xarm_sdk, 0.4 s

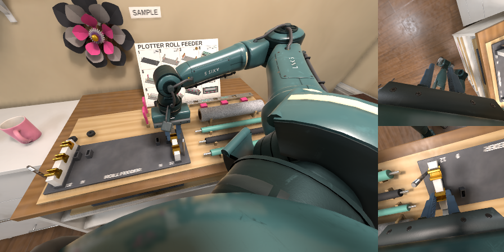R 351 -243 927, 1 0 -100, 52 86 1, 24. L 330 331 1051, 0 0 -100, 34 -94 0, 32. Base. Head -45 45. Camera 86 -57 1295, 50 -50 -71, -71 -71 0
right.set_servo_cartesian([350.6, -242.7, 927.3, 179.7, 0.8, 148.8])
right.set_gripper_position(188)
left.set_servo_cartesian([330.5, 330.6, 1051.0, 179.9, -0.2, 20.1])
left.set_gripper_position(250)
base.move(0.0, 0.0, 0.0)
head.move(-45.0, 45.1)

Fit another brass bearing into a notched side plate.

right.set_servo_cartesian([351.3, -243.4, 925.3, 179.7, 0.8, 148.8])
right.set_gripper_position(304)
left.set_servo_cartesian([330.6, 330.6, 1051.1, 180.0, -0.1, 20.1])
head.move(-44.9, 45.1)
